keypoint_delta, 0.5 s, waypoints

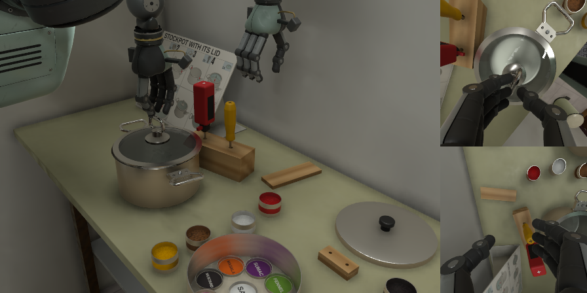R 103 300 935, 0 100 0, -77 0 -63, 58, tips 0 -39 145, 23 37 146, 0 37 146, -23 37 146. L -148 374 885, 1 100 1, -44 1 -90, 7, tips 0 14 146, 23 -10 147, 0 -10 146, -23 -14 147. Base. Camera 588, 0 47 88, 100 0 0

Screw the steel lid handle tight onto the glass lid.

R500500501503501502496500496t500500500i500500500m500500500r500500500 L498496496552500478448500522t500516499i500481500m500482501r500483500 B500500500
